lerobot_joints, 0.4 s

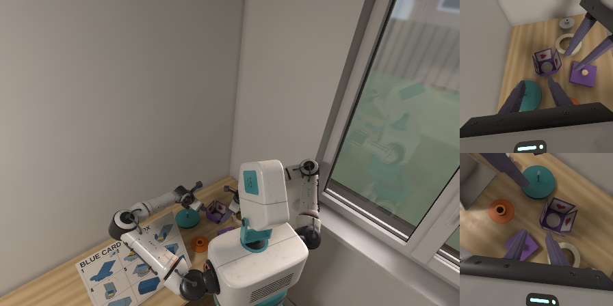R joints 123 36 -126 119 -86 46 35, 455 -89 108, 28 26 -93, 69 -73 1, 50. L joints 118 35 -117 106 -81 39 4, 530 32 168, 37 -47 -80, -88 -45 -14, 60. Torso joints 331. Base. Camera -413 394 1218, 72 -40 -57, -44 -90 7
{"right_j1.pos": 123.0, "right_j2.pos": 35.5, "right_j3.pos": -125.9, "right_j4.pos": 118.7, "right_j5.pos": -86.5, "right_j6.pos": 46.3, "right_j7.pos": 35.4, "right_grip.pos": 39, "left_j1.pos": 117.8, "left_j2.pos": 35.0, "left_j3.pos": -117.4, "left_j4.pos": 106.4, "left_j5.pos": -81.2, "left_j6.pos": 38.8, "left_j7.pos": 3.5, "left_grip.pos": 47, "t1.pos": 330.7, "forward.pos": 0.0, "left.pos": 0.0, "turn_left.pos": 0.0}

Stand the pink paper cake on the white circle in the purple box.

{"right_j1.pos": 118.9, "right_j2.pos": 40.5, "right_j3.pos": -125.4, "right_j4.pos": 128.0, "right_j5.pos": -93.5, "right_j6.pos": 45.3, "right_j7.pos": 31.2, "right_grip.pos": 39, "left_j1.pos": 119.7, "left_j2.pos": 39.5, "left_j3.pos": -110.5, "left_j4.pos": 95.7, "left_j5.pos": -66.9, "left_j6.pos": 55.6, "left_j7.pos": -23.0, "left_grip.pos": 47, "t1.pos": 329.8, "forward.pos": -0.1, "left.pos": 0.1, "turn_left.pos": 0.0}
